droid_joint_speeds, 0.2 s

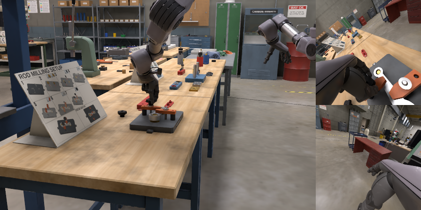R joints -6 2 123 141 96 -95, 418 -302 241, 33 -7 -94, -2 -100 7, 96, tips 15 -12 123, 26 105 124, 5 106 125, -16 106 122, -40 102 103. L joints -34 47 103 69 -34 -41, 282 429 99, 0 -1 -100, -83 56 0, 30, tips 23 -25 124, 22 -67 125, 5 -72 125, -12 -43 56, -28 -40 51. Torso joints 737. Base. Camera -1075 796 440, 93 -27 -25, -28 -96 0

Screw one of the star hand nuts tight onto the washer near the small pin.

[0.00, 0.01, 0.00, 0.01, 0.00, 0.00, 0.00, 0.000, 0.000, 0.000, 0.000, 0.000, 0.000, 0.000, 0.000, 0.000, 0.000, 0.000, 0.000, 0.000, 0.000, 0.000, 0.00, -0.01, 0.00, -0.01, 0.00, 0.00, 0.82, 0.010, 0.135, 0.052, 0.005, -0.060, 0.020, 0.000, -0.075, 0.028, 0.000, 0.000, 0.000, 0.000, 0.000, 0.000, 0.000, 0.001, 0.001, 0.00]
